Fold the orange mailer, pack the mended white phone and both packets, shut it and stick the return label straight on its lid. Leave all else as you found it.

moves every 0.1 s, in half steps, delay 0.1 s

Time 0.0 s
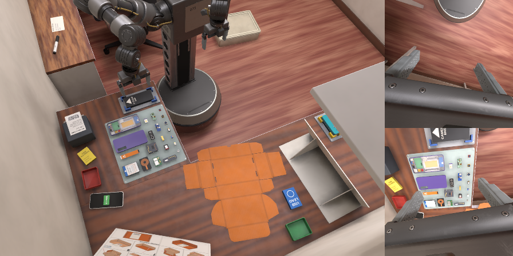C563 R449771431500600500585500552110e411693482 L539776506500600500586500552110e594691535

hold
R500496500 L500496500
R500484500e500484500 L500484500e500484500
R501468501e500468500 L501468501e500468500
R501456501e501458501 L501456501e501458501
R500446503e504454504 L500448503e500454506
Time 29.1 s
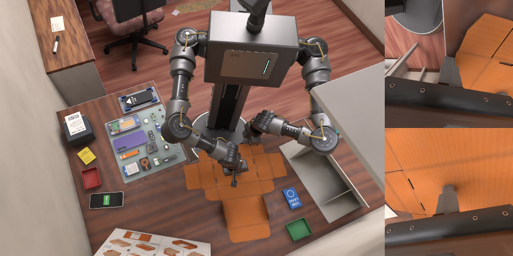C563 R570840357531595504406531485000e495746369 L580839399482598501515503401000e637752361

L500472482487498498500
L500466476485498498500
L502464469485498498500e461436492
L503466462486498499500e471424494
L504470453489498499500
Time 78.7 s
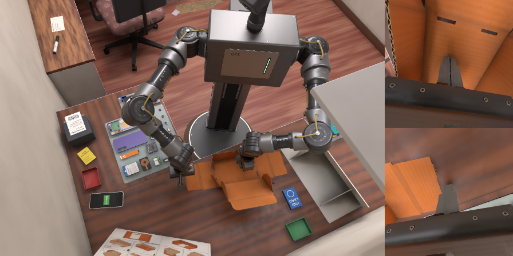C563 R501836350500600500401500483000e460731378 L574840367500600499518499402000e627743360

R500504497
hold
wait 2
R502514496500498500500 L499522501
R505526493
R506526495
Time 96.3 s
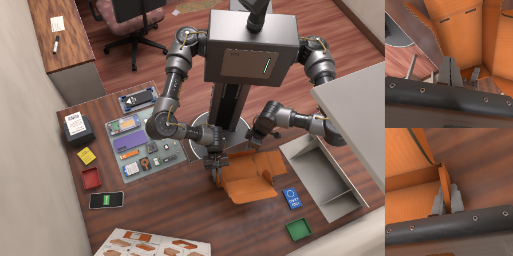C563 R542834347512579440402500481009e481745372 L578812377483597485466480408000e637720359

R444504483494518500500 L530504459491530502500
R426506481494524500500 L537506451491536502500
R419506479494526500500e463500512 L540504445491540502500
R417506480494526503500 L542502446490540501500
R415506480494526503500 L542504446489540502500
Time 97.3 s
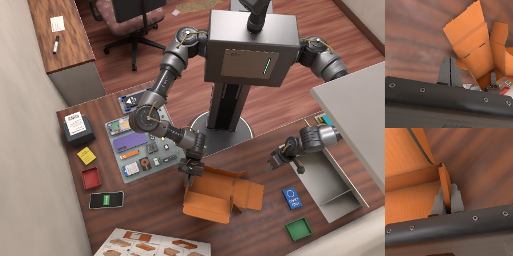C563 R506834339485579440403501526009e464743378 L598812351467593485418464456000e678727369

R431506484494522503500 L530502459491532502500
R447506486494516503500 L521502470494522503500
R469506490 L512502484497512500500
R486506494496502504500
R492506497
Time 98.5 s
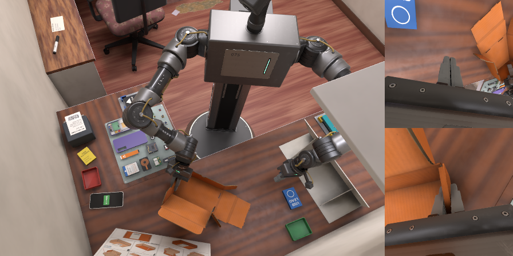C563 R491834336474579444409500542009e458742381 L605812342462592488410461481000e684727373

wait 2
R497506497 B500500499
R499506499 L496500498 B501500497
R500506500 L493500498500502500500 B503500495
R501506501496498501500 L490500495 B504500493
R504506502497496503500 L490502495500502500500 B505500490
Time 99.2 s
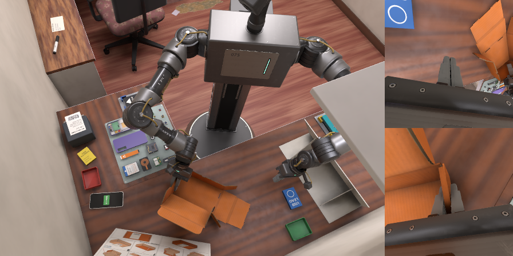C563 R491834336473578444410501543009e458742380 L604812341462592489410461482000e683727371

R508506503497496503500 L489502497 B506500488
R514506504496494504500 L489500499500502500500 B507500486
R520506504496494504500 L490500498 B507500485
R524506503496494501500 L492500497500502500500 B508500484
R527508503496492501500 L493500498 B509500482
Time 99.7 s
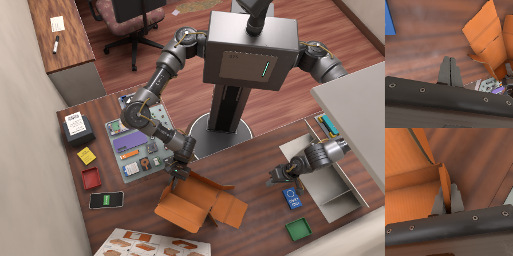C563 R488834337472578444411500545009e456743381 L595812336461592491409460488000e676727362

R530508503497492503500 L492500500500502500500 B510500480
R531508502498492504500 L490500498 B511500479
R535506500497490503500 L493500498 B511500478
R535506500497490503500e529506485 L496500498 B512500477
R538506501496490504500e536506481 L494500500500502500500 B512500477
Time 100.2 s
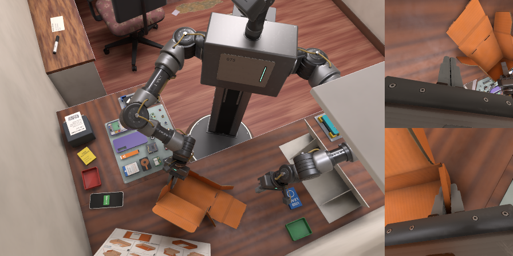C563 R487834338472578445411501546009e454744381 L582812328461592494408460496000e664727348

R541506498497490503500 B512500477
R543506499497490503500 L497502500 B512500476
R543506499496490501500 L497500500 B513500476
R543506499497488503500 B512500477
R544506498496488504500 B512500477
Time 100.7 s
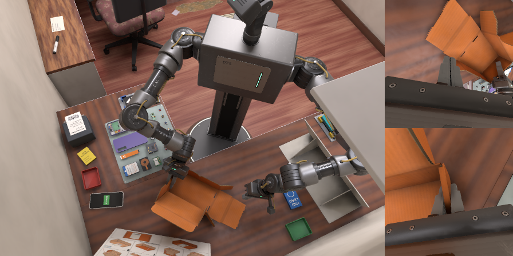C563 R486834339472578445412501547009e454745380 L567813321460592498408460505000e651727333

R543506497496490504500 B511500477
R543506497496490501500 L500500500 B511500478
R541506495496490501500 L501500501 B511500479
R541508495497490503500 L503500500500498500500 B510500481
R540506494497490503500 L506500497 B509500482
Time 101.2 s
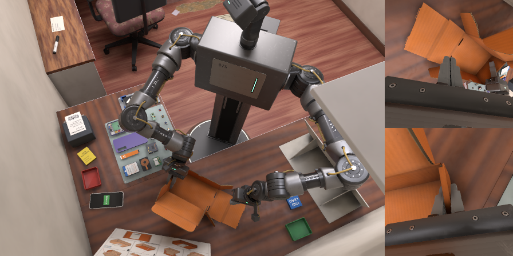C563 R486834339472578445411501546009e453747380 L553812316460592502409460513000e638727321

R537506493494492503500e531508483 L507500499 B509500484
R534506493494494503500e533508483 L507500499500498500500 B508500486
R532506490496496501500e529510487 L509500498 B506500488
R529506490494496500500e523508490 L509500498 B505500490
R525506491493496501500e522510491 L508502500500498500500 B505500492
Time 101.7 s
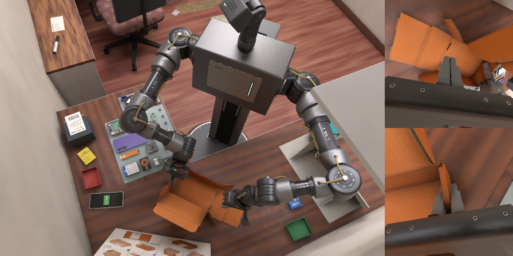C563 R487834338473579445410500544009e454747379 L545812313460592503410460516000e630727313

R522506491 L507500499 B504500494
R518506490496498501500 L509500498 B502500496
R513506491 L509500498500498500500
R509504492493500501500 L510500499
R507504493 L507500499500498500500
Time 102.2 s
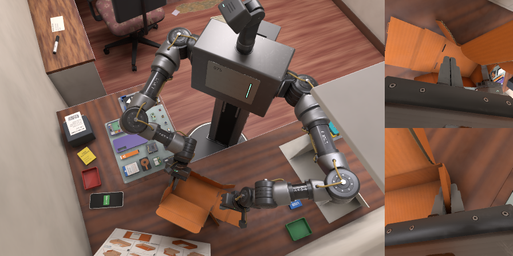C563 R489834337474579444409500542009e455747378 L543812311460592504410460517000e629727310

R505506493 L506502497
hold
hold
hold
R500506500500500500500 L489504475500508503500
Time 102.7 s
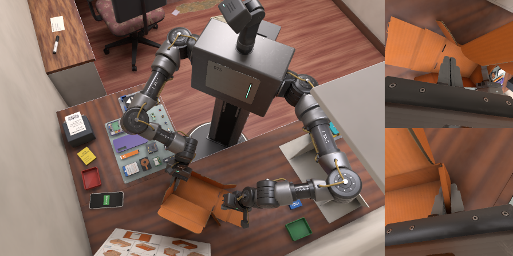C563 R490834336474579444409500542009e455748378 L545812311460592503410460516000e630727310

R500510500e506500495 L474510451500516506500
Re509496492 L461516427500522508500
L455520417501526510500
L463536429500524508500
L474558451498516507500
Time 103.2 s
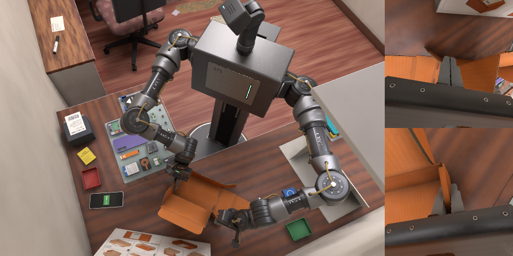C563 R491834337475580445409500541009e455746377 L536816295456589511417455532000e623731309

L487574474498508504500
L496580493
L500568500
L501548501
L503526500
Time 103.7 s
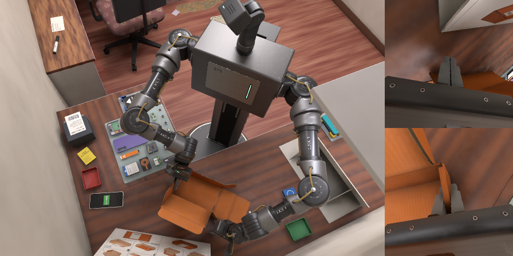C563 R491834337475580445409500541009e455746377 L534835290454588513420453537000e614743310

L500508500
hold
hold
L524500532503498503500
L548500562503498506500e581498503
L556500562495496507500
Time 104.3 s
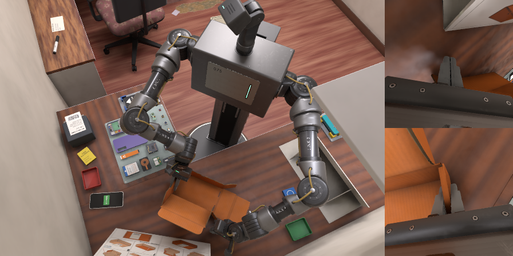C563 R491834337476580445409500541009e455746377 L536837293454588513420452536000e617745310

L548500553490494507500
L531502555487492506500
L512500562485490508500
L493500561485492508500
L477500555488492505500
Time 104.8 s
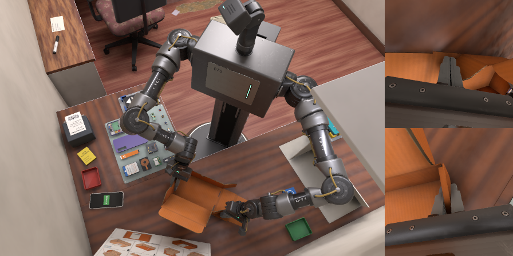C563 R491834336476580445409500540009e455746377 L546837309447585502421450535000e637747313

L464502543493494504500
L455500530e458506492
L452500516e454502491
L456500505e456504493
L466502498
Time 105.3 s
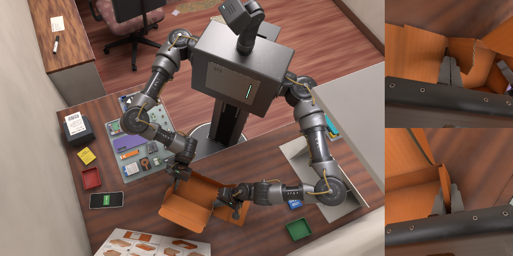C563 R491834337475580445409500541009e455746377 L537837319445583494421450535000e631750312

L480500496
L508500500
L537494502
L567464499
L585432502503502500500
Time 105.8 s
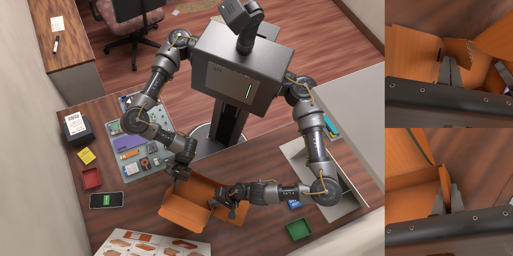C563 R491834337475580445409500542009e455746377 L536836320445583494421450535000e630750312

L585424528506504497500
L578432562507504496500e573444518
L557458596507506493500
L539488615510508491500
L524526605510506491500
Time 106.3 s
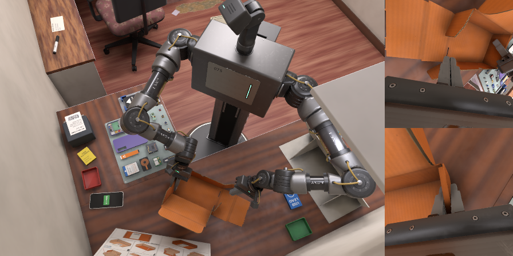C563 R491834337475580445409500541009e455746377 L557820332447585499421451536000e650738316

L518558583509506492500
L512578549
L504582510e498558510
L496552471498498504500
L492518443497496508500
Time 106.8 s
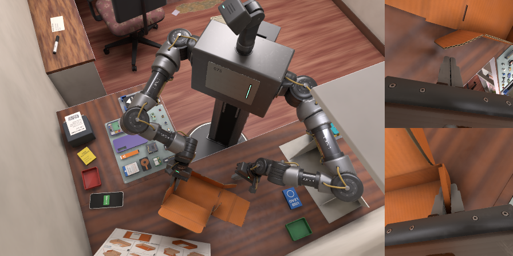C563 R491834337475580445409500541009e455746377 L561834350452587506420453536000e647750317

L492500432
L494498433
L480498440
L464500449
L451500463
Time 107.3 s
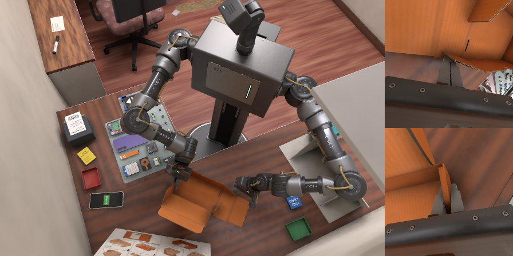C563 R491834337475580445409500542009e455746377 L558837333448585504421450535000e649749318

L443500479
L444500497
L448500511e447502486
L456500523e455504489
L466500528e466506493
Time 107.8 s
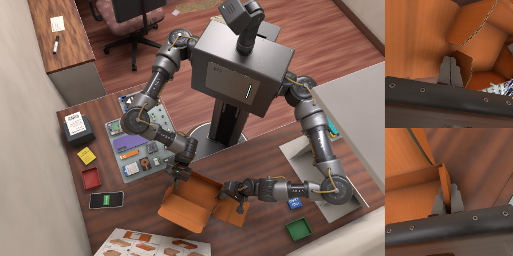C563 R490834337475580445409500542009e456746377 L545837330448586504421450535000e636750313

L479500527
L489500518
L505500493
L524500470
L553498455500500494500
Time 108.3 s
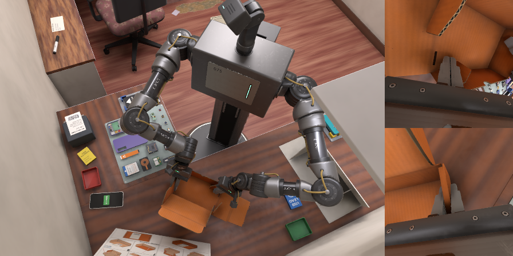C563 R491834337475580445409500541009e455746377 L540837334448586504421450535000e630751313

L576496447499502487500
L579494445497504476500e526454498
L575490446495504467500e495444491
L571490447496504463500e479448489
L571494450498504462500e475458490
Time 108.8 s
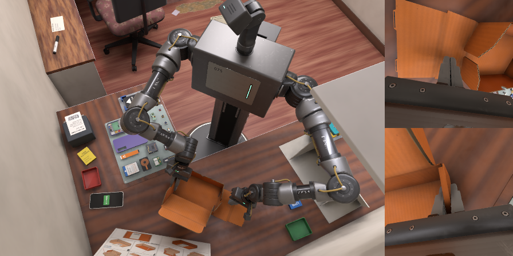C563 R491834337475580445409500541009e455746377 L558835320463593503415465538000e639742313

L573502453496502460500e467464490
L570510458496502463500
L555512469497502470500
L541508479497502476500
L520506490
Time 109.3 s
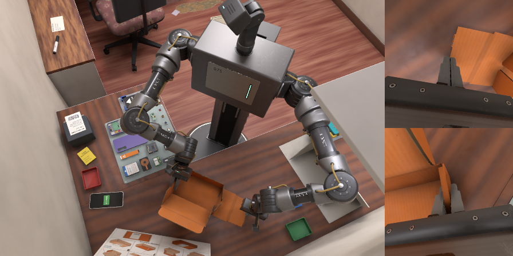C563 R491834337475580445409500541009e455746377 L577836309494600501409494541000e632734311

L506502495499500496500
hold
hold
L496514498
L493526498
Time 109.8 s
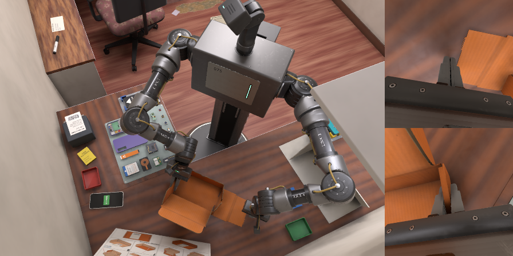C563 R491834337475580445409500541009e455746377 L580836307500600500409500541000e630733310

L493524501
L490516504
L488506505
L484506506
L487502506
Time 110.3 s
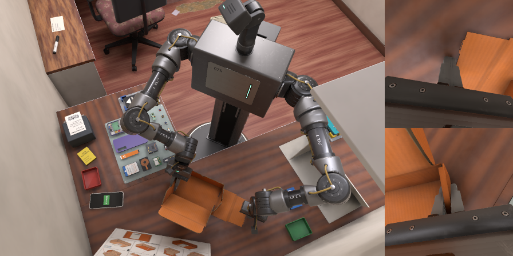C563 R491834337475580445409500541009e455746377 L578840307500600500409500541000e628736310

L486498505501502501500
L491490502
L493482504
L490474504
L487466506
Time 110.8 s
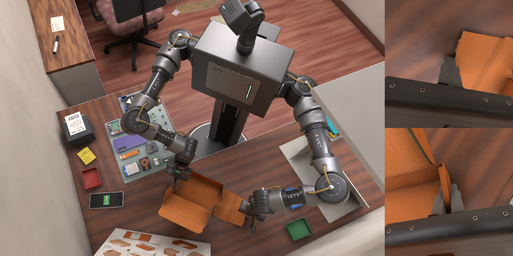C563 R491834337475580445409500541009e455746377 L577839308501600500409501542000e626735310

L480462510502500509500
L471464513508500517500
L465468515511500525500
L458472519514500530500e544494507
L448484523517502536500
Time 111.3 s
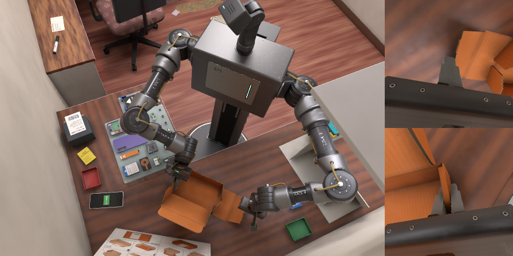C563 R490834337475580445409500541009e455746377 L572829310491600504409490541000e632731311

L446498524519502542540
L459506518523500547540
L474510510524500551540
L480512507523500552540
L480512507523498552533
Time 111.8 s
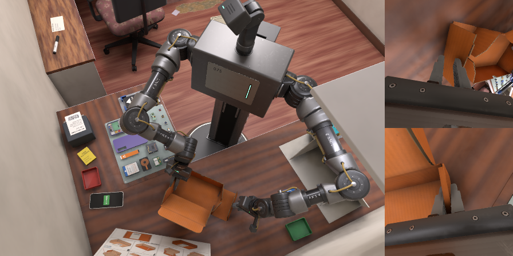C563 R490834337475580445409500541009e455746377 L561828315455586521421450536027e646739315

L475512509522498548500
L475512511519500542500
L484508506510500526500
L494502503
hold
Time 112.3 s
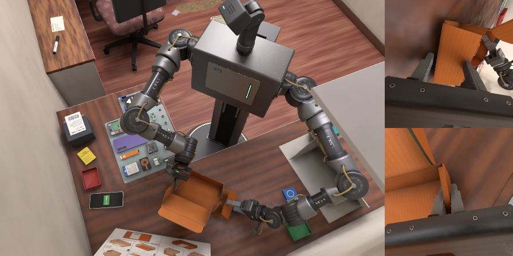C563 R490834337475580445409500541009e455746377 L556831317426558534447419524059e654754321

hold
hold
L491504505503500503496
L484504509504498507493
L480496510501498504500
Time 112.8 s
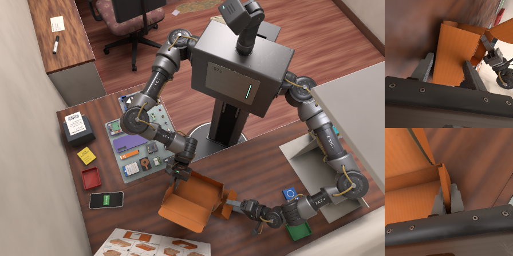C563 R490834337475580445409500541009e455746377 L555831318425557534448418523060e654754321

L478482512499500499496
L471470513496502490500
L465466512494500484500e473466479
L457468518491500481500
L448472523489502475500
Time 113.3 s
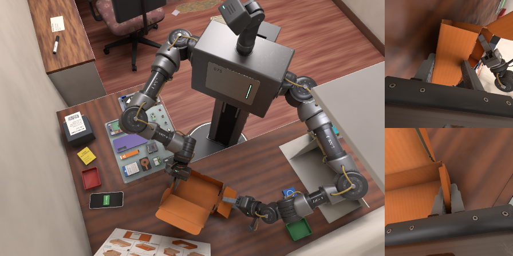C563 R490834337477580444409502540010e453746378 L550827320428562532444421525053e652751319

L446486524487502471500
L460500515485500468500
L473510506479496468500
L483518496473492470500
L488524489470490473500
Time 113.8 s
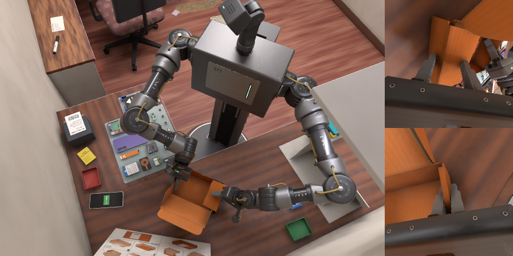C563 R490834337475580445409500541009e455746377 L540824325447582521425443534050e634743312

L489528485466490474500
L490528482459488475500
L491526481454488479492e400490499
L494524478450490483500e396496505
L498520474450492486482e399504510
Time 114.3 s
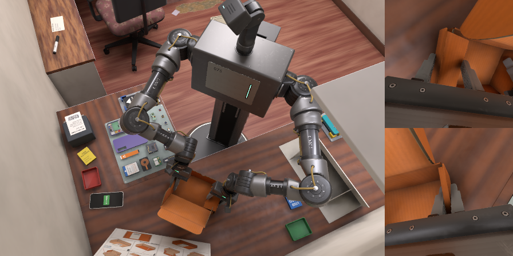C563 R490834337475580445409500541009e455746377 L537831322467593486412475539049e611739309

L500512473452496489500e403508518
L498504474456498493490e413510520
L501500477463498498493e431510516
L500496482473498503500
L502498485
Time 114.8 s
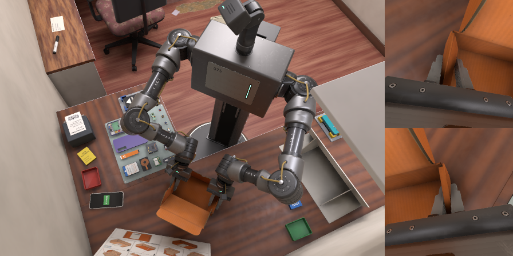C563 R490834337474580446410500543009e456746377 L536833316475582448409498541025e588741313

L502504490494500500500
hold
hold
L505506493499498501500
hold
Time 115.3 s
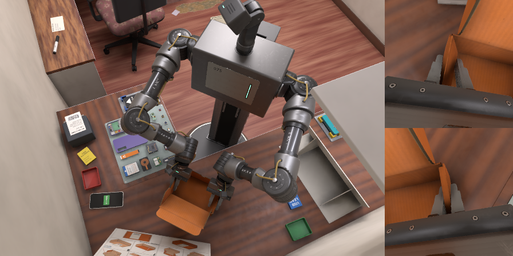C563 R490834337474580446410500543009e456746377 L536832315474578443409500542025e585741314

hold
L502510493497502500497
L502516490496506501500
L503520489496504498492
L508526488494502497490
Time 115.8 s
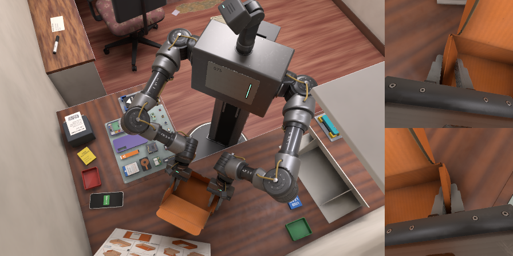C563 R490834337474580446410500543009e456746377 L536832315473578444410500543025e586742314

L508530488494502497500
L508534488
L508536488
L506534489493502501500
L506534489
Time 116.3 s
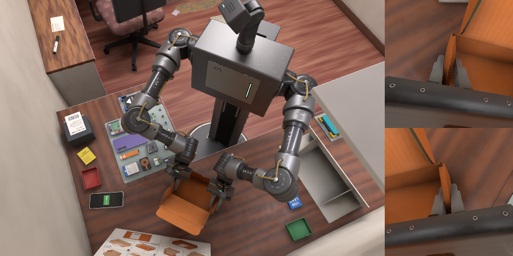C563 R490834337474580446410500543009e456746377 L537833315476579444409502542020e586742314

L505530488491504502492
L503520489490506507500
L503510489491506508500
L502508490491506508491
L501508489490506507492
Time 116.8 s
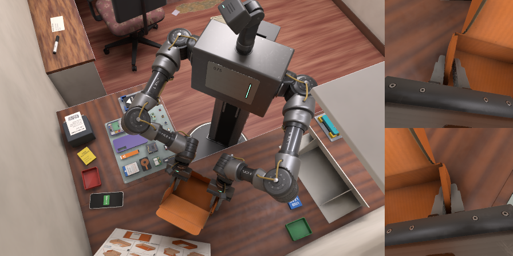C563 R490834337474580446410500543009e456746377 L537834315477580445409502542016e586742314

L501508489488504505493
L501510489489504502493
L501514489490504501494
L501520489489502499494
L501524489487502498495
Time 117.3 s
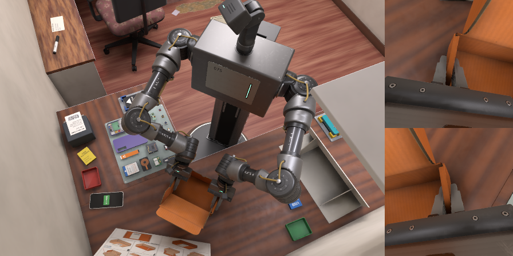C563 R490834337474580445410500543009e456746377 L538834315475580445410501543011e588742313

L501526489487502498510
L499526490487502498504
L499526490489502499504
L501524489487500498500
L503524489483500493506
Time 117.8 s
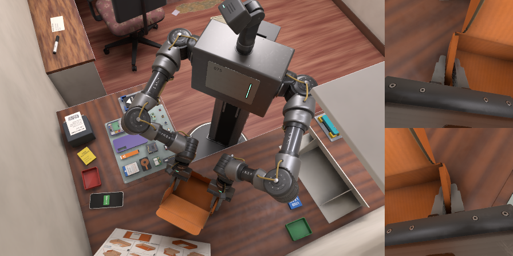C563 R490834337474580446410500543009e456746377 L538834315477580445410505544014e586742314

L505526488483500491500e448520523
L505526488483498491500e444518524
Le458522519
L502524487
hold
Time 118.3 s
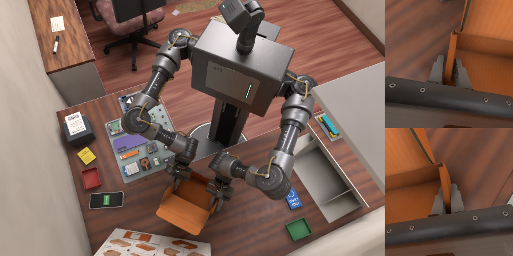C563 R490834337474580446410500543009e456746377 L538835315483580442412515545021e579741316

hold
hold
L499518487491496511496
L496514490493498517493
L496510490495498518500
L496508490496496517480
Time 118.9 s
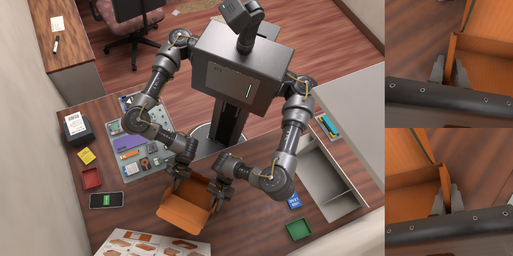C563 R490834337474580446410500543009e456746377 L538834315479580444411508545016e582741315

L498506489494498511500
L496508490
hold
hold
L499514490487500501505
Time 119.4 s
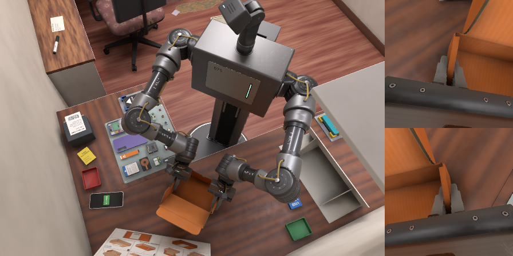C563 R490834337474579445410500543009e456746377 L538834315475580445410502544009e587741314

L499520490484500501500
L499524490483500499500
L500526492483500499505
L500528492
hold
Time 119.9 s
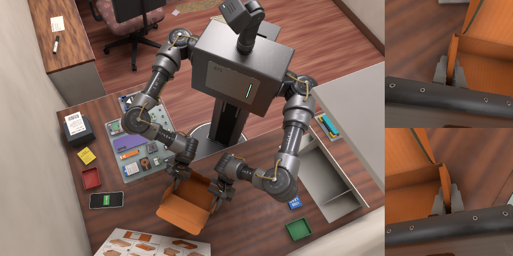C563 R490834337474580446410500543009e456746377 L538834314475578443411505545011e585741314

hold
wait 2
L500528492487498501510
L500528492489498499507
L502528490490498495500
L503526489488498492500
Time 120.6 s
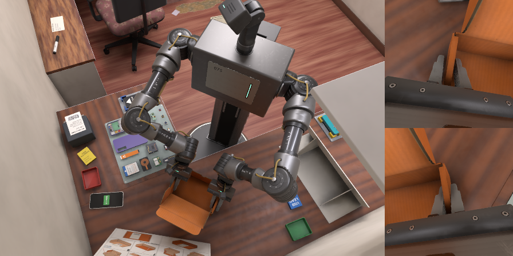C563 R490834337474580446410500543009e456746377 L538834315477579444411506546018e584741314

L503524489485498492503
L502524487483496493500
L502524487
hold
hold
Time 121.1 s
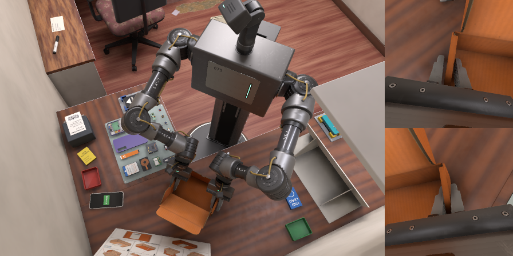C563 R490834337474580446410500543009e456746377 L538835314483580442412515546021e580741316

L501524489489496502500
hold
hold
hold
R499504496494500503500 L496512490493496517506
R497502497493502504500e519498491 L495496494500494527514
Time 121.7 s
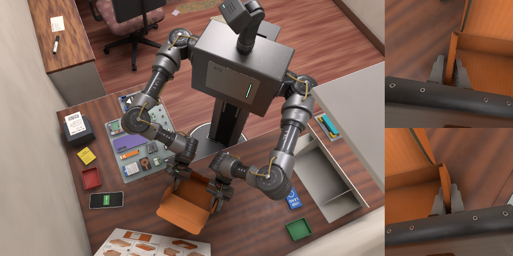C563 R490834337474580446410500543009e456746377 L539835314483580442413515546021e580741316

R497502497493502504500 L504470507509494522500
L517440525517498509540e536442483
L532418538525496504537
L552416540533492500500
L586450514534484499500
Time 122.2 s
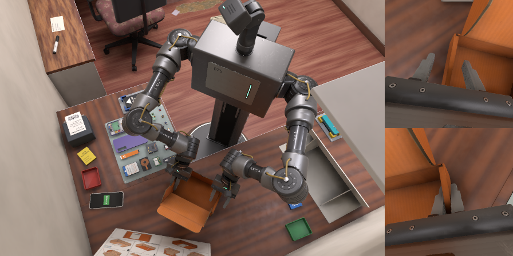C563 R490834337473579444410500544009e458745376 L542823319474585453410497544063e592730312

L615490488530474497500
R500506492497494503500 L628512484530468497500
R502506487496488501500 L629516497529470496500e645502512
R500506482494482503500 L627518509527470494500e636502523
R500504479494476503500 L625518516527470494500
